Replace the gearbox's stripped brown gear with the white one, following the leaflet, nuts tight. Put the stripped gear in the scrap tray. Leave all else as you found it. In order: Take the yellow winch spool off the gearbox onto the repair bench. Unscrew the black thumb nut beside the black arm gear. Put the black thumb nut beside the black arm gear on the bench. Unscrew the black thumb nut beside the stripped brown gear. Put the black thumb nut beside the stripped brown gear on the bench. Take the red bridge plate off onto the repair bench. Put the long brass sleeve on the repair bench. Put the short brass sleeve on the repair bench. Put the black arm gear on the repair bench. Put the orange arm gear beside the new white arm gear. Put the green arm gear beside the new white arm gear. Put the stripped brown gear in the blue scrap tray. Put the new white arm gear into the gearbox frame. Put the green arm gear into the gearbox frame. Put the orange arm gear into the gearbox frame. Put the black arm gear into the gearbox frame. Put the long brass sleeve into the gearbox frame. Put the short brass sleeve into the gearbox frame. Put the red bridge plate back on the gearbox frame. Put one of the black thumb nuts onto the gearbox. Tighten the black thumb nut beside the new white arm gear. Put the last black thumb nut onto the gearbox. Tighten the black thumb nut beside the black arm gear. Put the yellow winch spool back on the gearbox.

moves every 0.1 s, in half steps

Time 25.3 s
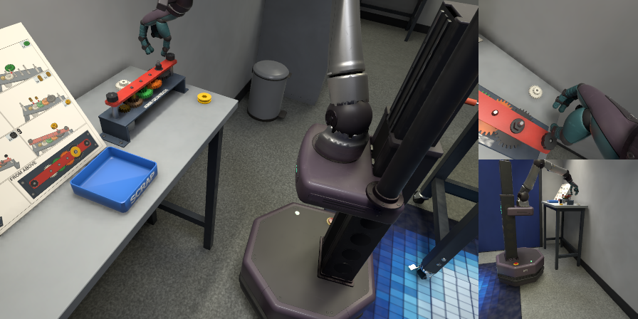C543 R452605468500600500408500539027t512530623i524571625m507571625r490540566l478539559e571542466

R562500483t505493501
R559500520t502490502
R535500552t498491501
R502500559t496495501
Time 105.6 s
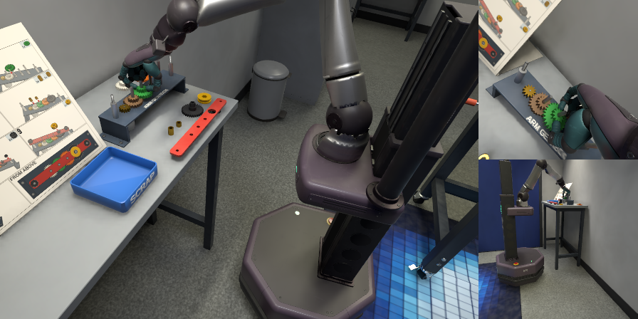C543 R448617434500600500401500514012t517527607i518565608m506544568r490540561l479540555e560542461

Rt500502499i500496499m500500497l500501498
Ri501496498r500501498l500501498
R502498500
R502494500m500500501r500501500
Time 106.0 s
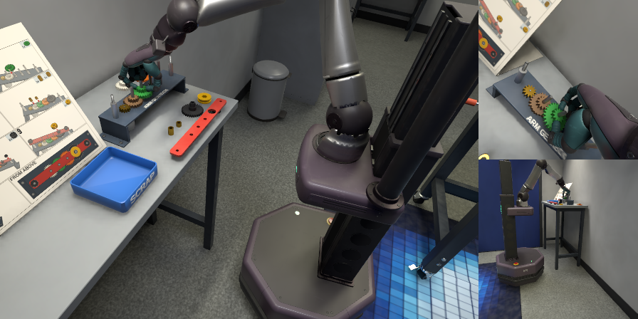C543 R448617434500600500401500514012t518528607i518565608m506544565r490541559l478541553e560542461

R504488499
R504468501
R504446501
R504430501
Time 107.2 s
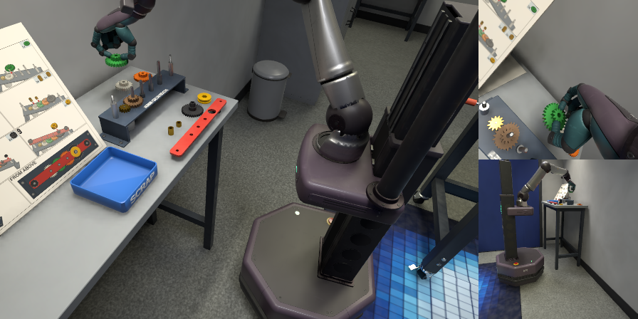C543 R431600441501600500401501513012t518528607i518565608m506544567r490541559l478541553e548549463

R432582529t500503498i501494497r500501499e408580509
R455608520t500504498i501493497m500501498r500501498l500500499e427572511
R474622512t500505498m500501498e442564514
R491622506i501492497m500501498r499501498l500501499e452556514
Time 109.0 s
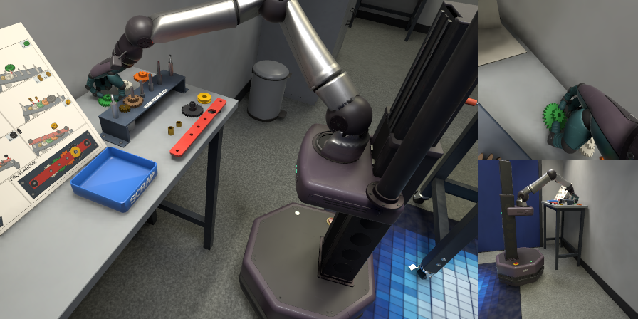C543 R420634445500600500401500514015t517526607i518567608m506545566r490542558l478541553e535562467

Rt499494500i499508500m500499505r500498503l500499504
Ri499504500m500500505r500498504
Rm500500505r500498503l501499504
Ri500499499m500500504r500500502
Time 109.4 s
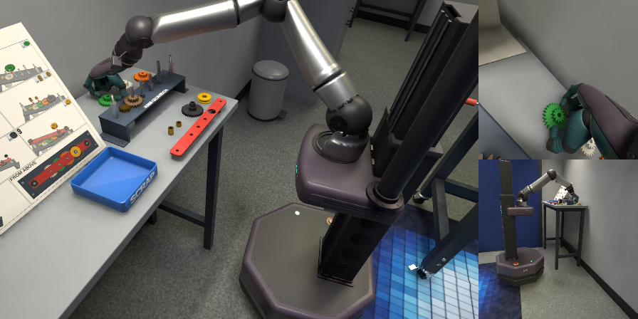C543 R420634445500600500401500514024t516519607i516574608m506544571r490539562l478540557e535562467

Rr500500502l501499502
R504480499t500501500r500500502
R504448499r500500502
R509412494
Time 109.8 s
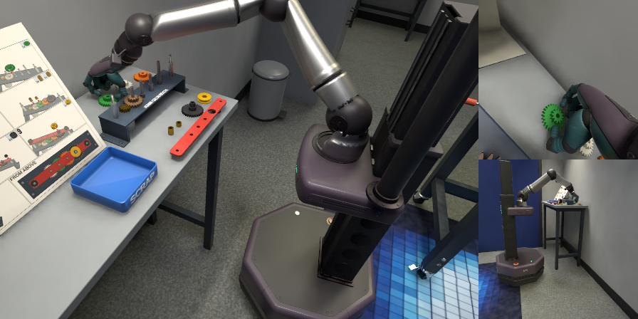C543 R420631445500600500401500514023t517520607i517573607m506544574r490539565l479539559e536561466

R516388488r500501501e499490486
R527386482498494500500e504490491
R535400474494486499500e507498505
R544426468489474498500e506510519
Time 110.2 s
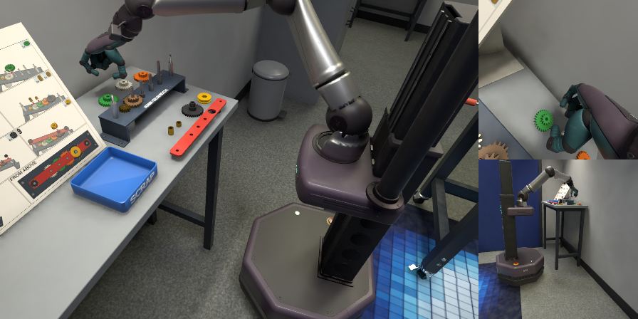C543 R423613442500600499401500511023t516520607i517573607m506544574r490540566l479539559e541556465

R549450463487464499500e505522532
R557470459485458499500e505532542
R562484452485456499500e504538546
R563496450483454497500
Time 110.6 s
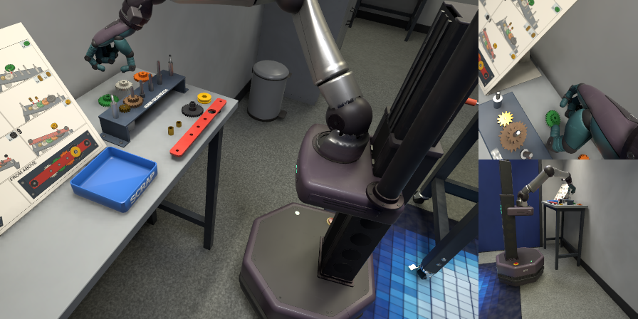C543 R432607435502600492401501489023t516521607i517573607m506544574r490540566l479539559e547556471

R562504452483454497500
R556512457485460497500
R553522460489470498500
R542534469494480499500
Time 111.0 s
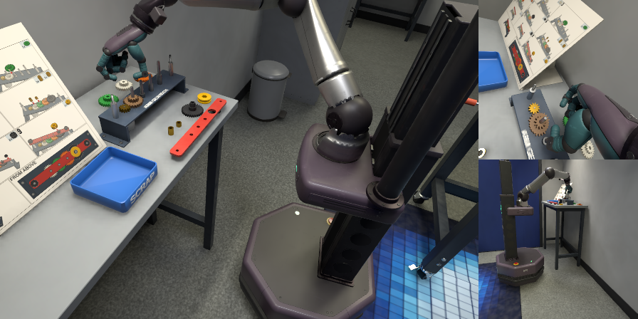C543 R441608427506599485406500466023t516521607i517573607m506544574r490540566l479539559e550561478

R528548480
R514556491
R507554496498500500500
R504540499e471536508
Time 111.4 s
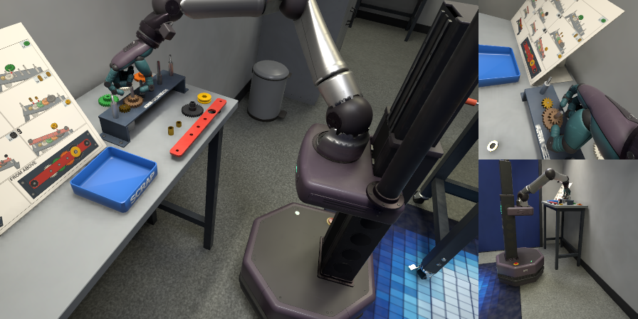C543 R444616425506599484407500462023t516521607i517573607m506544574r490540566l479539559e550564481

R504524499
hold
hold
hold
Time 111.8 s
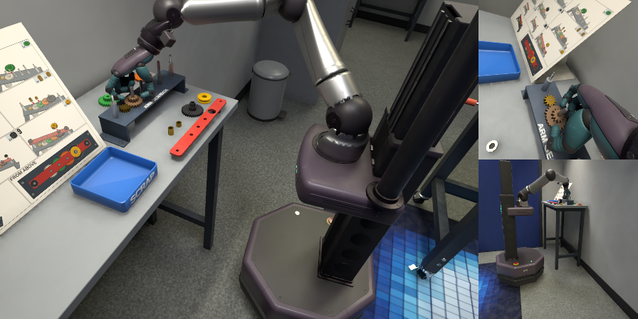C543 R444619425506598484407500462023t516521607i517573607m506544574r490540566l479539559e550565482

hold
Rt501505499i501495500
R502500500
hold
Rt500502500i500495500
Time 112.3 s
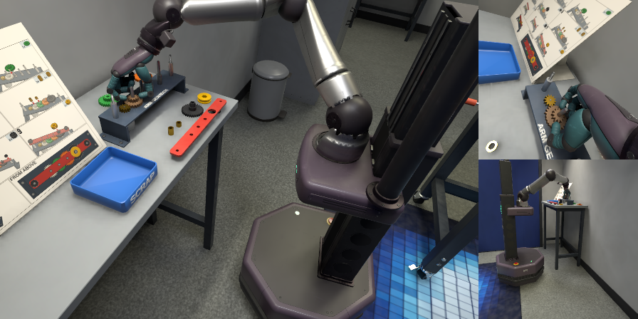C543 R444620425506598484407500462016t517525606i518568607m506544574r490540566l479539559e550565482

hold
Rt499497500i500495500
Ri501495500
Rt500501500i500499500
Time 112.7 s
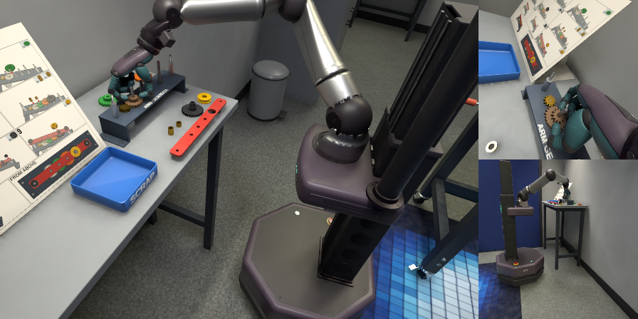C543 R444619425506598484407500462016t517523606i518564608m506544574r490540566l479539559e550566482

Rt501504499i501498498m500500497r500500497l500501498
Rt501505499i501497498l501500497
Rt500502499i500498498m500500497r500500497l501500497
Rt500503500i500496499m500500497r500500497l501500498
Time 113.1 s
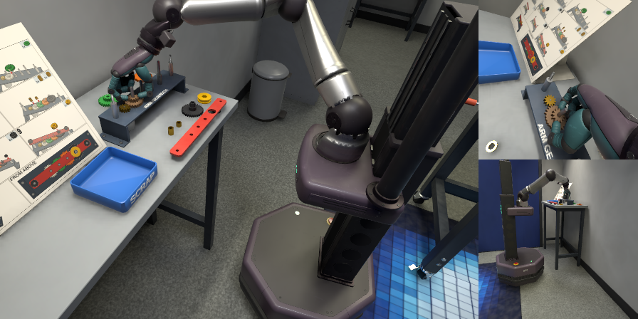C543 R444620425506598484407500462013t517527606i518565607m506544571r490540563l479539556e550565482

Rm500500497r500500497l500500498
Ri501495499m500500497l500500498
Rm500500497r500500497l500500498
Rm500500497r500501498l500501498
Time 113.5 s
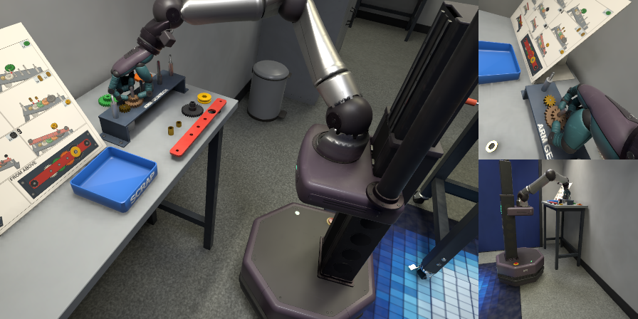C543 R444619425506598484407500462012t517527607i518565608m506544567r490540559l479539554e550565482

Rm500500497r500501498
Rm500501498l500501499
Rm500501498r500501499l500501499
hold
R502498500
R502494500t499502498r499501499
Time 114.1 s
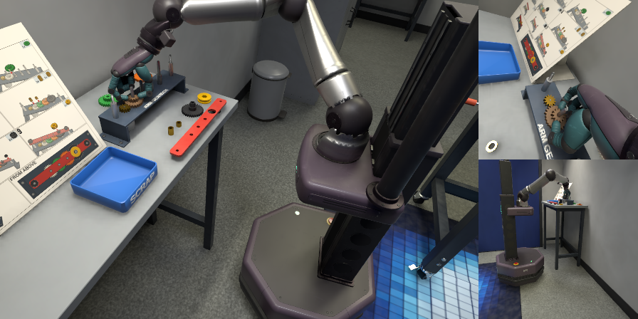C543 R444619425506598484407500462012t518527607i518565608m506545564r490541558l478541552e550565482

R502478500
R504450499
R504426499
R504412499t500501499
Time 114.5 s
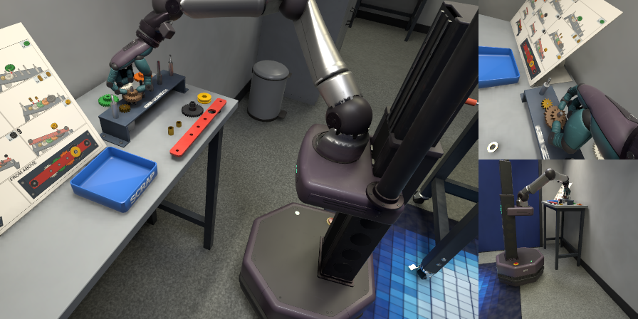C543 R444613425506598484407500462012t517527606i518565608m506545564r490542557l478541552e551563480

R502418491i501496498m500500501r500500501
R503434477m500499502l501500501
R506452450500504500500i500496498r500500502e467492470
R509468418500512500500m500500502
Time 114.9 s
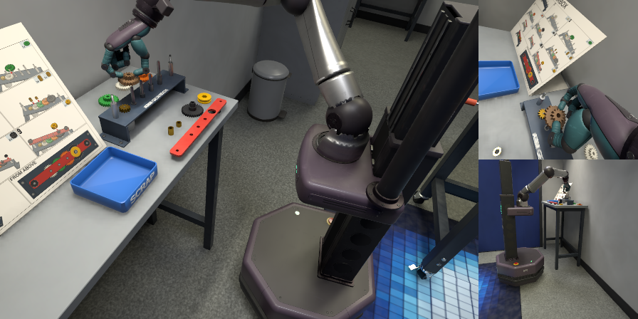C543 R444601421506598484407500463012t517527607i518565608m506544565r490542558l479541553e551559476

R511482389500518500500
R514490372500522500500
R512496365500522500500e461462420
R514498362500522502500e458468415
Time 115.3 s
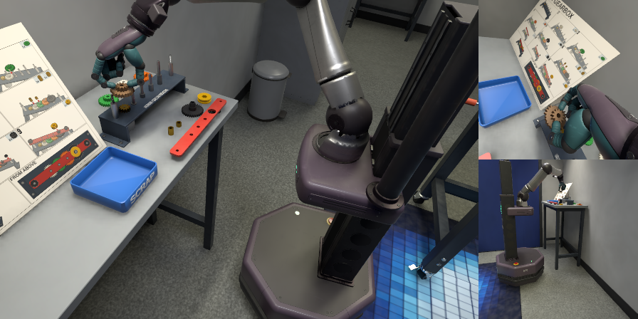C543 R445599402505598483404500474012t517527607i517565608m506545566r490542559l479541553e549550465

R512502363500522502500
R513506367498522502500
R513524379498520502500
R512546399498516502500
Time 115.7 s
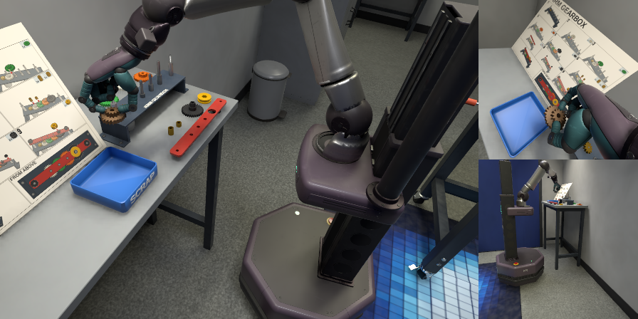C543 R447600380502598483401500486012t517527607i517565608m506545566r490542559l479541553e546543450

R511572424500512500500e445516450
R508592449e442528469
R506596468
R505578485
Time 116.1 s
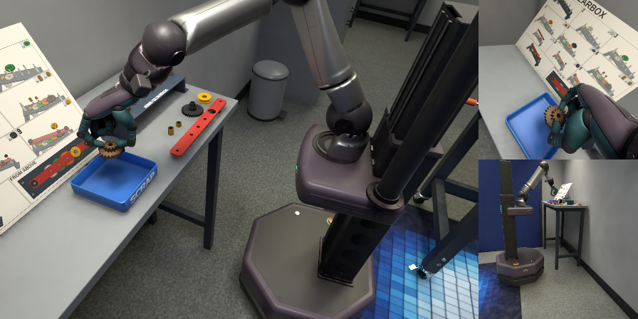C543 R448614369502599483400500491012t517527607i517565608m506545566r490542559l479541553e541544442

R505552493t499501499l500500501
hold
hold
hold
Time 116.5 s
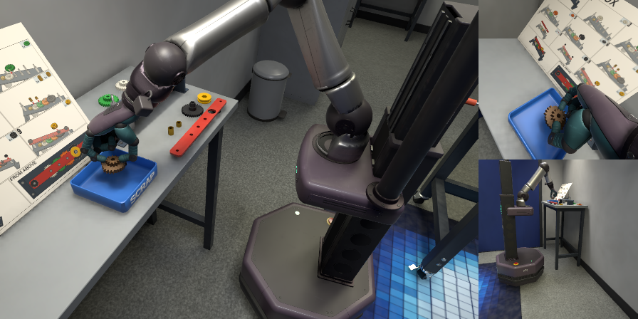C543 R448620368502598483400500491013t517527607i517564608m506545566r490542559l478541554e539545441

hold
R504522501
R504544501
R504558501
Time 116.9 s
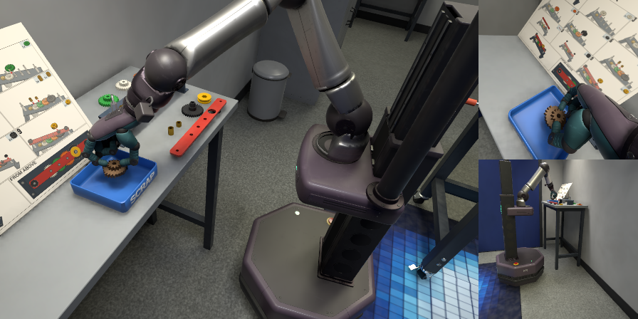C543 R448625368502599483400500491012t517527607i518564608m506545566r490542559l478541554e538545441

R502556502
R502546502e462530504
R504536501
R504522501
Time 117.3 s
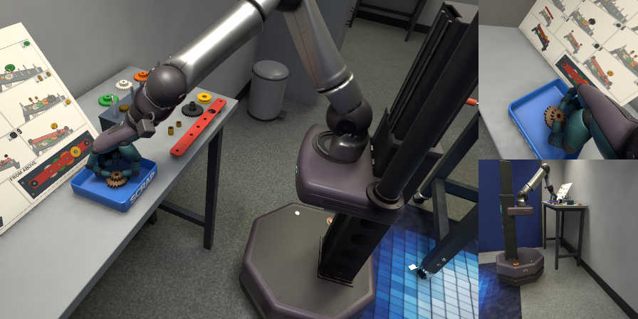C543 R448632368502598483400500491012t517527606i518564608m506545566r490542559l478541554e536547440

R504512501
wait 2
Ri501497499
Ri500499500
Rt500499500i500501500
R502502502t499496500i499503500
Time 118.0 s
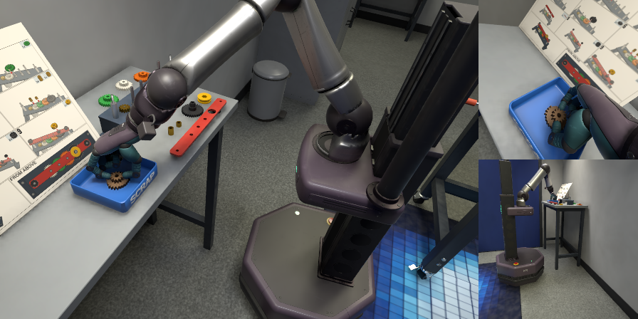C543 R448633368502598483400500491013t517527606i517565608m506545566r490542559l478541554e535547440

Rt499494501i499505500
Rt499492500i499509499m500499503r500499503l500499502
Rt500496500i499506499m500499505r500499504l500499504
Rt501499500i500503500m500500506r500499504
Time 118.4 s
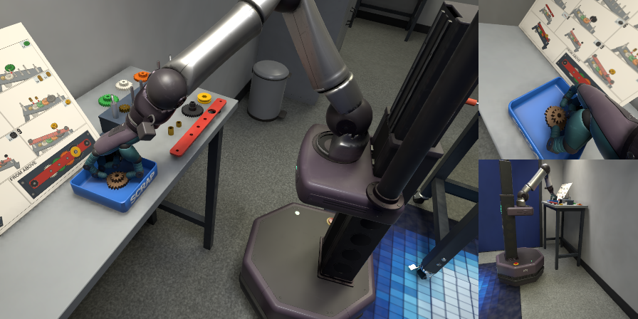C543 R448633368502598483400500491024t516519606i516574607m506543570r490541563l478540557e535547440

Rm500500504r500499503l501499503
Rm500500503r500500502l501499502
R504494501r500500502
R504468501
R502436502
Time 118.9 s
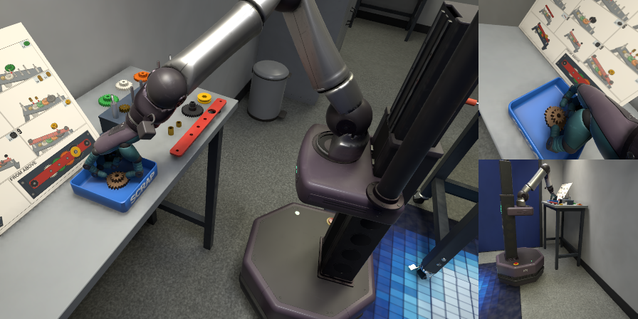C543 R448632368502599483400500491023t517520607i517573608m506544574r490541566l479539559e536546440

R503402504
R500382510e509502523
R499378525e508504529
R495384542e507508533
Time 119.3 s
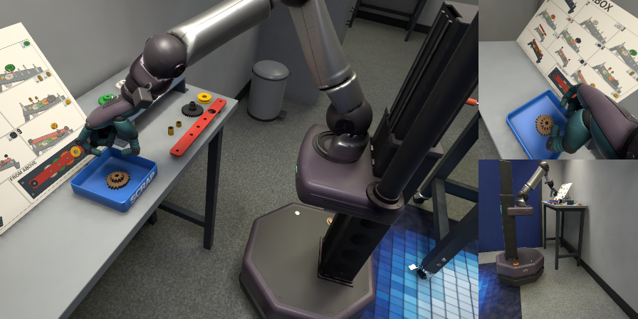C543 R447614369501599483400500491023t517520607i517573608m506544574r490541566l479539559e541544443

R489408566500504500500e507508533
R485434585498510500500e505510536
R481462606498512500500e503516542
R478482619500512500500e500522549
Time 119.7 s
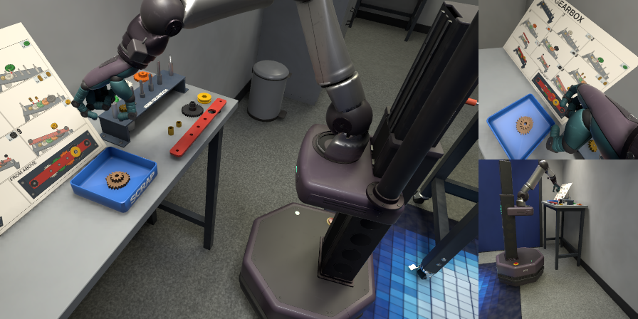C543 R445602382501598482400500495023t517520607i517573608m506544574r490541566l479539559e546542448

R474494630500512500500e497526552
R475498632500512500500e493530553
R475498634500512500500e490532551
R475500634500512500500e486536550
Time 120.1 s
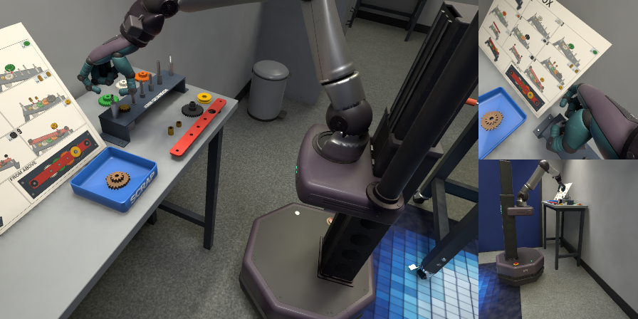C543 R440601403500598482400500502023t517520607i517573608m506544574r490541566l479539559e549544456

R475500636500514500500e484538548
R475500634500514500500e481542547
R475500634500514502500e477544546
R475500634500512502500
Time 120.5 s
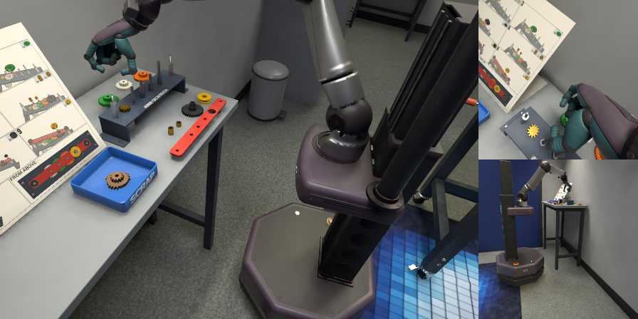C543 R435601425498598482400500510023t517520607i517573608m506544574r490541566l479539559e551548463

R475500634500512502500
R475502634500512500500
R477506632500514500500
R477514625500516500500
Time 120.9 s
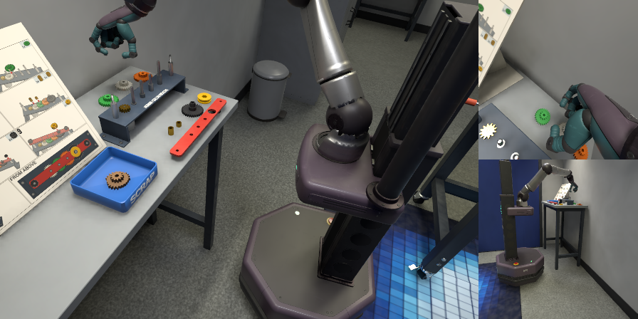C543 R430601447497598482401500516023t517520607i517573608m506544574r490541566l479539559e550552469

R480532608e457558529
R484554589500508500500e458562531
R489584564e460564533
R495604542e463560530
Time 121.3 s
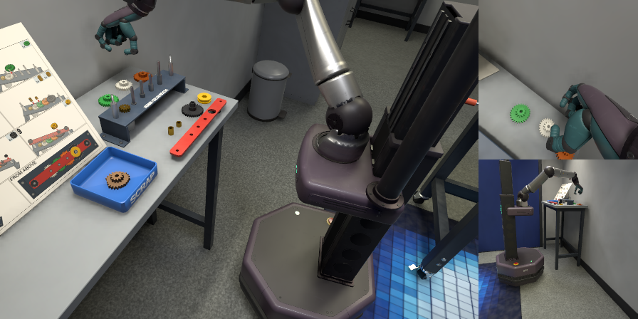C543 R426609464497598482402501522023t517520607i517573608m506544574r490541566l479539559e548559474

R499600523e466554523
R502582508e469546517
R504552501e471536508
Re472530504
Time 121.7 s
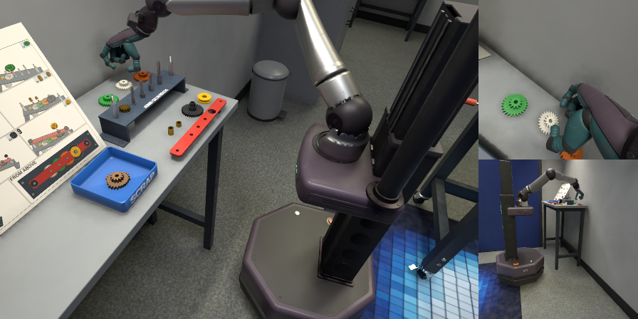C543 R425623466496598483402500522023t517520607i517573608m506544574r490541566l479539559e547563478

hold
hold
hold
R502524500502502502500
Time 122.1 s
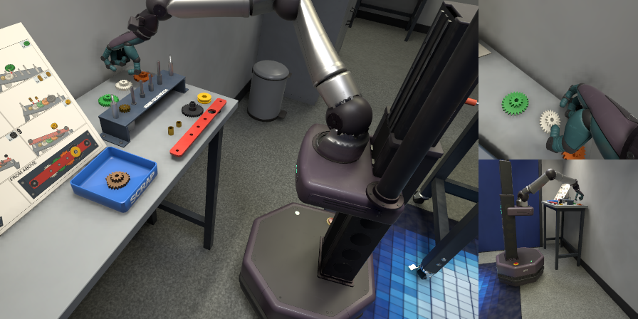C543 R426625466496598483403500522023t517520607i517573608m506544574r490541566l479539559e547563478

R500548500
R502556500
R502548500
R504530499
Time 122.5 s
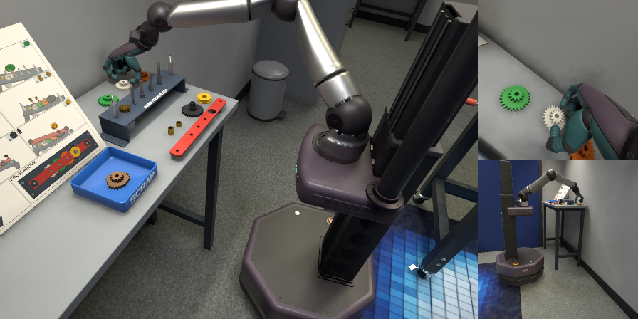C543 R425633467496599484403500523023t517520607i517573608m506544574r490541566l479539559e546565478

hold
hold
hold
hold
Rt500505500i500495500
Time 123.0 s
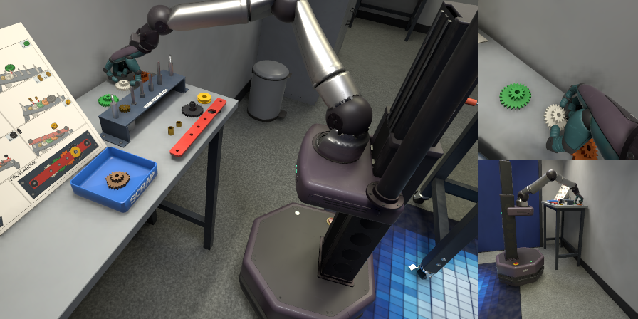C543 R425634466496599484403500523023t517520607i517573608m506544574r490541566l479539559e545565479

hold
Rt500505500i500495500
Ri501495500
Ri501495500
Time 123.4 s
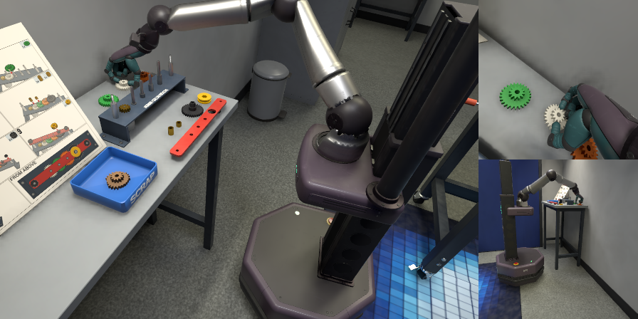C543 R425634466496599484403500523014t517526607i517566608m506544574r490541566l479539559e545565479

Rt500497500i501495500
Rt500498499i500499499
Rt500502499i500498499m500500499r500500499l500500499
Rm500500497r500500497l500500498
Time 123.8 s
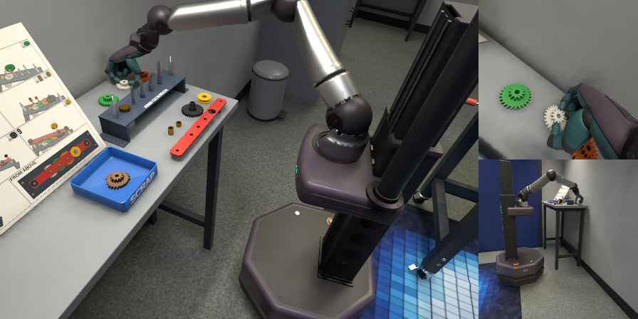C543 R425634466496599484403500523014t517525606i518564607m506544574r490541565l479539559e545565479

Ri500498499l501500497
R502486500t500502500i500497499m500500497r500500497
R502462500m500500497r500500497l501501498
R504430497m500500497l500501498e482506494
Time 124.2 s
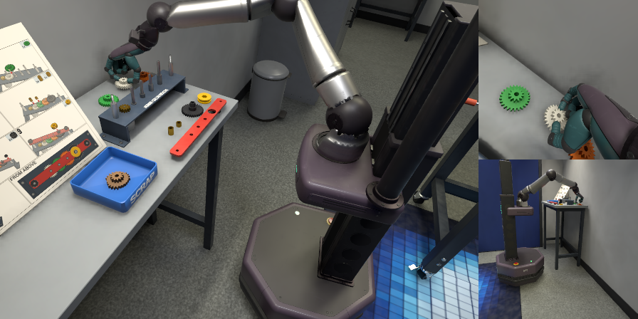C543 R425631467496599484403500523012t517527607i518564608m506544569r490540561l479539556e546565478

R505400495m500500497r500501498e485500489
R511384485
R516382470
R524396456500492500500
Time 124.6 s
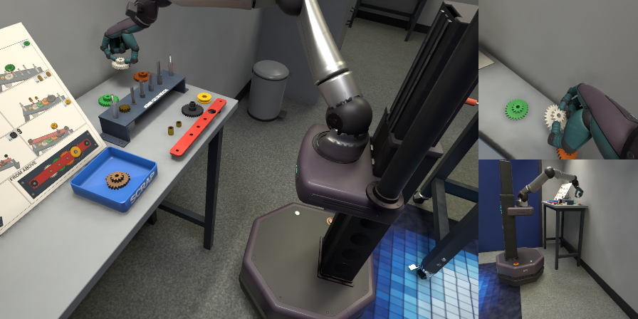C543 R427613464496599484403500523012t517527607i518564608m506544567r490541560l479540555e548560476

R527420445500478500500
R532448436500466500500
R538468427500458500500
R543482413498454500500e483528516
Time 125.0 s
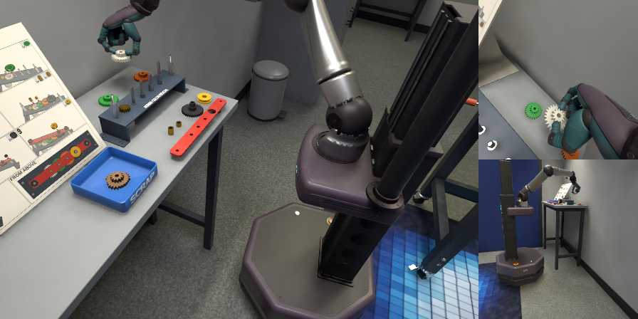C543 R431604453499599484400499504012t517527607i518564608m506544567r490541560l479540555e551556474

R547492402498454500500e481528516
R548498400498454500500e477530515
R545500403500454500500t500502498i501495498r500501499l500501499e472532512
R543502411500456500500t500502499i501496499e467532509
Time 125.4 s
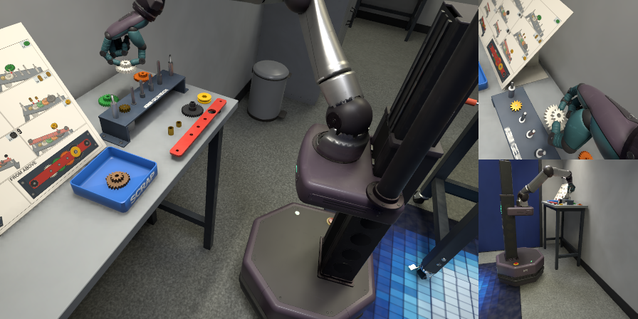C543 R439603437503599484402499478012t517527607i518564608m506544567r490542560l478541554e553558477

R539504422500462500500r500500499
R532508436498472500500
R525514452498482500500t500501499
R518516470
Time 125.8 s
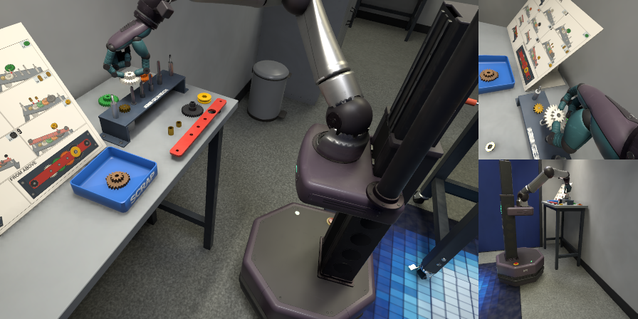C543 R444605426506599484407499463012t517527607i518564608m506544567r490542559l478541554e552559478

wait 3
R504500499
hold
hold
R502500498500502500500
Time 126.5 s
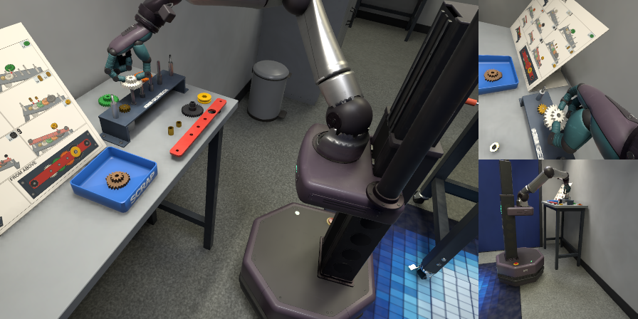C543 R444606425506599484407499462012t517527607i518564608m506544567r490541559l478541554e552560478

R502502498502504500500
R502508498
R502514498
R502522500500502500500
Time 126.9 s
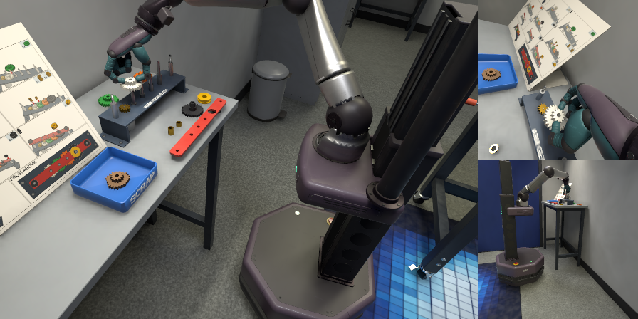C543 R444607425506599485407500464012t517527607i518564608m506544567r490541559l478541554e552559477

R504526499
R504532499
R504536499
R502540500
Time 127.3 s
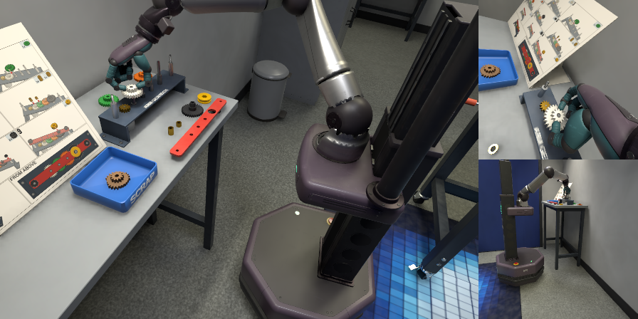C543 R444613425506599485407500465012t517527607i518564608m506544567r490541559l478541554e551560478

R502540500
R504536499e471534508
R504532499
R504522499
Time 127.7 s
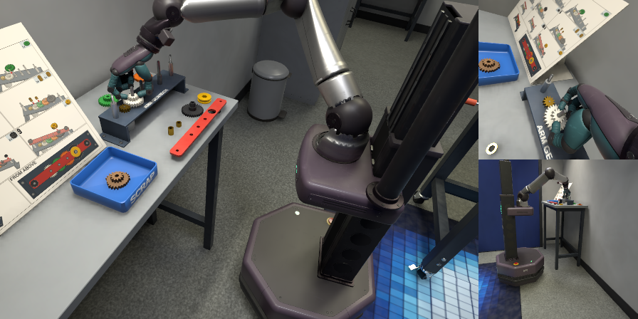C543 R444619425506599485407500464012t517527607i518564608m506544567r490541559l478541554e551562479

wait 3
Ri500498499
Rt500500501i500499500
Rt500498500i500502500
Rt500495500i500504500
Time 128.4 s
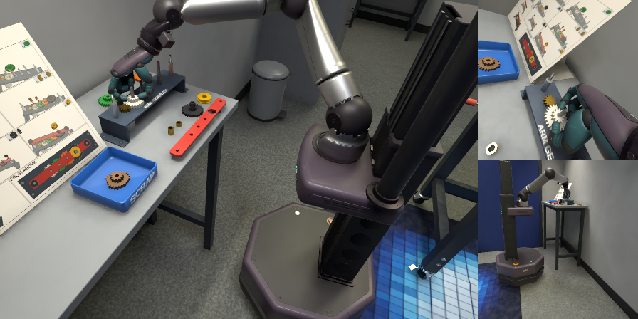C543 R444619424506599485407500464014t517526607i518565608m506544567r490541559l478541554e550562480

Rt499491501i499510500m500500502r500500502l500500501
Rt499494499i499509499m500500504r500499504l500500502
Rt500498499i499505499m500500505r500499505l500500503
R502500502t500501499m500500505r500499504l500500502
